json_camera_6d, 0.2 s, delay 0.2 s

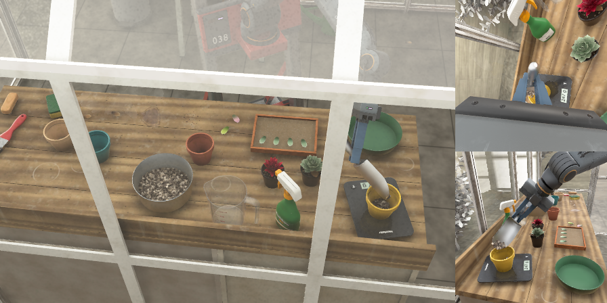R 365 20 1675, -16 97 16, 4 -16 99, 17. Camera 1522, -4 -64 -77
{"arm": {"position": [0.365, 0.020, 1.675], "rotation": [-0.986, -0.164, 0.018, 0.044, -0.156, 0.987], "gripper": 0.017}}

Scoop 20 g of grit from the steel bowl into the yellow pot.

{"arm": {"position": [0.375, 0.020, 1.658], "rotation": [-0.953, -0.139, -0.271, -0.263, -0.072, 0.962], "gripper": 0.000}}
